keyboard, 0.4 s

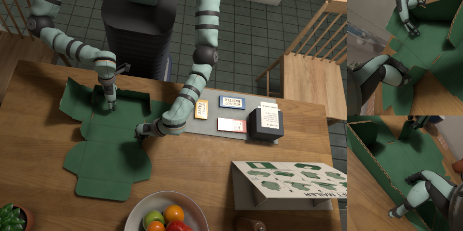R -136 949 422, 0 96 28, 3 28 -96, 81, tips 13 -9 103, 17 88 105, 4 87 105. L -3 916 243, -2 98 -17, 99 0 -12, 0, tips 13 -34 103, 18 -44 103, 2 -44 105. Base. Camera 977, 12 93 34, 99 -12 0

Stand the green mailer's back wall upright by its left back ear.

R> x1 middle 0 1 0 L> d1 r1 w30 k14 j2
